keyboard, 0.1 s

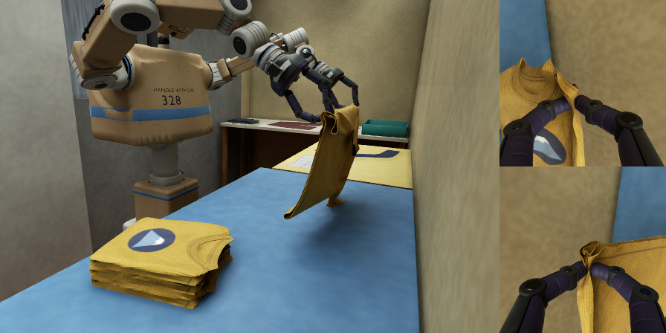R 164 43 633, 70 62 -35, -55 79 28, 1, tips 0 -2 144, 0 15 144. L 353 42 1008, 71 61 -36, 55 -79 -27, 0, tips 0 -2 144, 0 -18 144. Base. Camera 1169, 1 26 97, 100 -2 0

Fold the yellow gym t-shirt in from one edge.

R> a1 r1 w1 x1 L> a1 r1 w1
